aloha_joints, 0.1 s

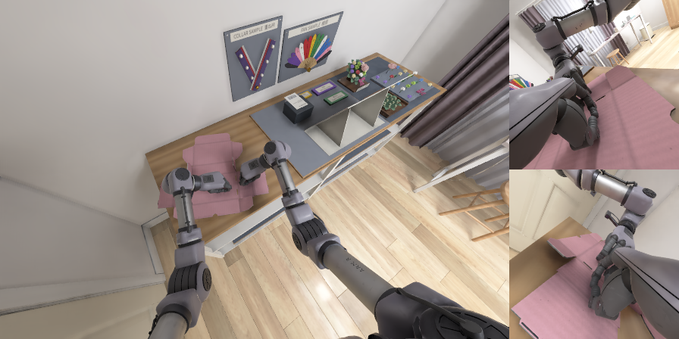R joints 31 -3 75 50 -100 -78, 544 -88 782, 0 26 -97, -3 97 26, 0, tips 15 41 107, 21 51 109, 5 43 68, -12 41 61, -27 39 55. L joints 30 -11 74 45 -96 -77, 540 13 784, 0 -30 -95, 2 95 -30, 0, tips 15 -41 107, 21 -50 109, 5 -44 68, -11 -41 61, -27 -38 55. Torso joints 555. Base. Camera 223 -20 1491, 47 -15 -87, -32 -95 0
[0.523, -0.193, 1.294, 0.786, -1.682, -1.347, 0.00, 0.015, -0.041, 0.107, 0.021, -0.050, 0.109, 0.005, -0.044, 0.068, -0.011, -0.041, 0.061, -0.027, -0.038, 0.055, 0.534, -0.047, 1.313, 0.881, -1.747, -1.363, 0.00, 0.015, 0.041, 0.107, 0.021, 0.051, 0.109, 0.005, 0.043, 0.068, -0.012, 0.041, 0.061, -0.027, 0.039, 0.055, 0.555, 0.000, 0.000, 0.000]

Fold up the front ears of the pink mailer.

[0.508, -0.187, 1.266, 0.800, -1.660, -1.371, 0.00, 0.016, -0.041, 0.107, 0.021, -0.048, 0.108, 0.005, -0.044, 0.069, -0.011, -0.041, 0.061, -0.027, -0.038, 0.055, 0.530, -0.042, 1.373, 0.900, -1.785, -1.315, 0.00, 0.015, 0.040, 0.107, 0.021, 0.049, 0.108, 0.005, 0.043, 0.068, -0.011, 0.041, 0.061, -0.027, 0.039, 0.055, 0.554, 0.000, 0.000, 0.000]
